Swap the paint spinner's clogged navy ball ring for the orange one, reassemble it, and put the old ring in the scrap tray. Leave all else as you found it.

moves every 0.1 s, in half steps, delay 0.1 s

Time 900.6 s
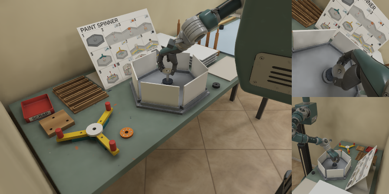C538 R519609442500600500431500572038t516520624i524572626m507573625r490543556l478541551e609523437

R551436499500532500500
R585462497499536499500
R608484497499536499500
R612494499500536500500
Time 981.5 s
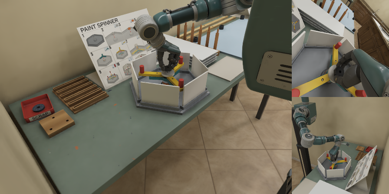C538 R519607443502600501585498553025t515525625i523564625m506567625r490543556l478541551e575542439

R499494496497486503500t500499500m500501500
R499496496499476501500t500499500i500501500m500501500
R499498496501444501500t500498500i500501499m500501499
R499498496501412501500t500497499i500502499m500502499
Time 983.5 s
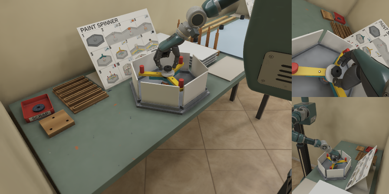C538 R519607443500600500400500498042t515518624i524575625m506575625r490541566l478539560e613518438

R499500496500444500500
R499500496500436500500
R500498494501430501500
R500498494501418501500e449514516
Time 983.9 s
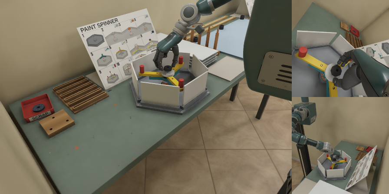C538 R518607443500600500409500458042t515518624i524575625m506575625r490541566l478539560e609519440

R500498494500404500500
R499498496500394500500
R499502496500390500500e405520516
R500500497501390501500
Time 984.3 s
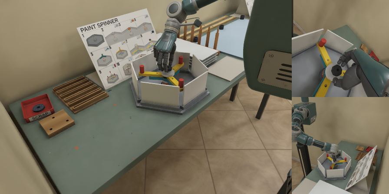C538 R518607443499600499456499410042t515518624i524575625m506575625r490541566l478539560e597523443

R501500499503390500500
R503500497503390500500e411506502
R502500496501390499500
R503500497501390499500
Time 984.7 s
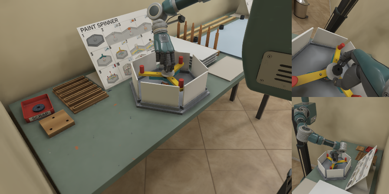C538 R518607443499600499532499405042t515518624i524575625m506575625r490541566l478539560e579525444

R503500497503390500500
R501500499504390502500e449488496
R501500499503390500500
R500500497503418500500
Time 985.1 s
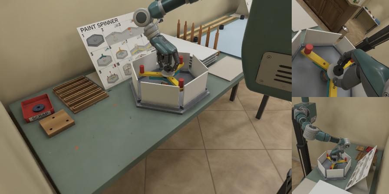C538 R518607443500600499589500455042t515518624i524575625m506575625r490541566l478539560e567525443

R500500497501460499500
hold
hold
hold
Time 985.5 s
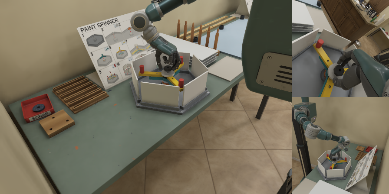C538 R518607443501600499598499481042t515518624i524575625m506575625r490541566l478539560e564523443

R502498496
Rt500503500i500498500m500497500
Rt500505500i500496500m500495500
R503498497501502501500i500496500m500495500
R503498497501504501500t500504500i500496500m500495500
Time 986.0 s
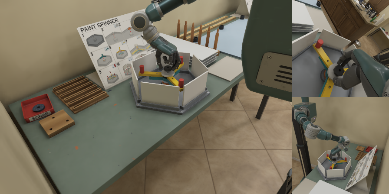C538 R518607443501600499598499481037t515521624i524573625m506573625r490541566l478539560e564523443

R503498497500506500500t499504500i500496500m500501500
R500500497500506500500t499504500i500496500m500501500
R500500497500510500500t500501500i500496500
R500500497500524500500t501504499i500499500m500497499
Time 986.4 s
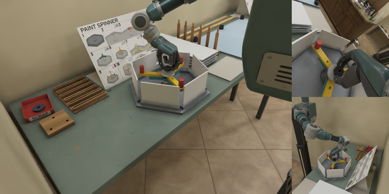C538 R519607443500600499597499477030t515525625i524568625m506572626r490541566l478539560e564523443

R502498496500542500500t501509498i499496499m500494498r500500498l501500498
R500498497500572500500t502514496i499494498m500492497r500500497e516506502
R500498497500598500500t502516496i499492498m500491498r500500497l501500497
R500498497500614500500t501516496m500492498r500500497
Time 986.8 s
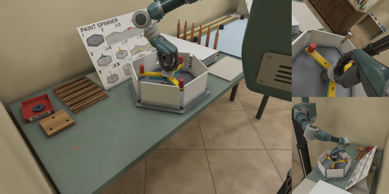C538 R519607443500600499586499450027t515527624i524568625m506570625r490541564l479539558e566524443

R500498497500616500500t501516495i498491497m500490497r500500497l501500497e562504505
R500498497500614500500t501515496i498491498m499491497r500500497
R497498497500614500500r500500497l500500498
R497496497500614500500t501517495i498490498m499490497r500501497l500500498
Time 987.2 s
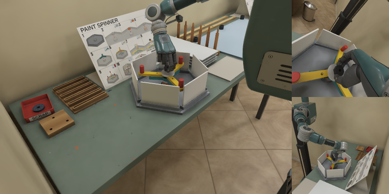C538 R519607443500600500523500403026t516528624i524568625m506570625r490540560l479539555e579525444

R496496498500616500500t500519494i498488497m500488496l500501498e594482491
R496496498501616501500t500522493i498487496m500487496l500501498
R496496501501612501500r499501498
R496496501500598503500m500488496l500501499
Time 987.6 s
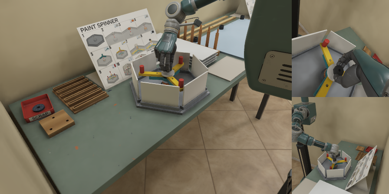C538 R520607442501600499444500417026t517528624i524568625m506570625r490541557l479540552e598523443

R497496503503586503500t499522492r500501499
R496496504504578502500
R494496503501564501500
R494496503501552501500
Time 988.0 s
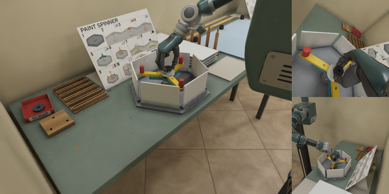C538 R520607442501600500406500467026t518528624i524568625m507569625r490542556l478541551e610519439

R496496504503548500500
R496496501503548500500t498523492m499490496r499501500l500501499
R496496501503548500500
R497496503503548500500
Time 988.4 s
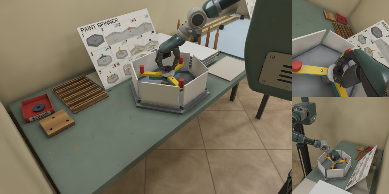C538 R519607442501600499400501503026t518527624i524567625m507569625r490542556l478541551e614518438

R497496503503550500500
R497496503503552500500
R497496503503556500500
R498496504503572497500
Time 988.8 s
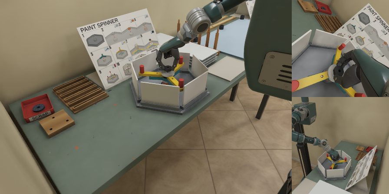C538 R519607442500600499408500538026t516527624i524567625m506569625r490543556l478542551e614519438

R498498504503592497500e454522516
R498498504503606497500
R501498504503612497500t498524492i499490497
R501498504503616497500
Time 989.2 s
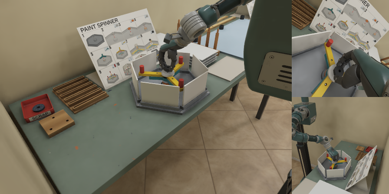C538 R519607442500600499446501584026t515526624i524566625m506568625r490543556l478542551e605524440

R501498504503616497500e402540510
R503498503502616496500
R504498502500616494500t502524492i498492498
R504498502500616494500t504525492
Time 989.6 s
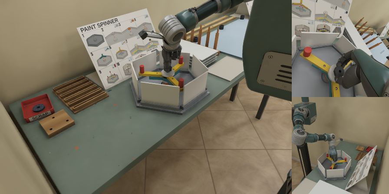C538 R518607442499600499524501597026t512526624i524565624m506569625r490543556l478542551e587532442

R506498500500612494500e438534490
R506498497502578496500
R503498497502536496500
hold
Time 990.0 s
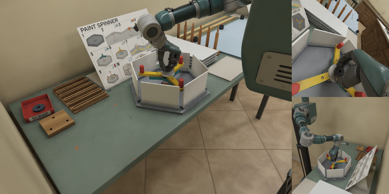C538 R518607443500600499583501556026t513526624i524565625m506569625r490543556l478542550e575539441

hold
R504498496501494499500t504521494i499492498m500491498
R503498497501492499500t501509498i499497499m500496499
R504498499501486499500t499500500i500501500m500500499
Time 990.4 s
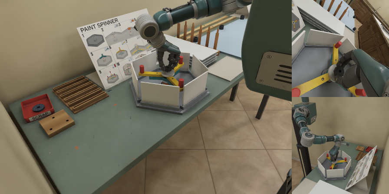C538 R518607443500600500585500553026t513526624i524566625m506569625r490543556l478542550e575540440

R503498497500474500500t499499500m500501500
R503498497500442500500t499499500i500502500m500502500
R503500497500410500500t499499499i500502500m500503500
R503498497503394500500t499496499i500505500m500505500e562462510
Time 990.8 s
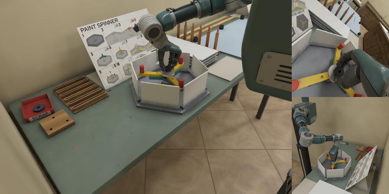C538 R519607443500600499572500569031t514523625i524567625m506570625r490543556l478542550e577538441

R503498494503390500500t499495499i500506500m500505500r500500503l500499501
R502496496501388501500t499496500m500502500r500497506l501498505
R499496496501388501500t501499500i500503500r500499504l501497505
R499496496501388501500r501497504l501499505
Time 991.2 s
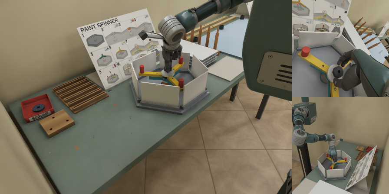C538 R519607443500600500505500600042t514518624i524573625m506575625r490542559l478541552e591531442

R500498494501388501500r501498503l500500504
R502496496503388503500t501501501r500499503
R502496496503392503500l500500502e561458483
R500496497503410503500r500501501
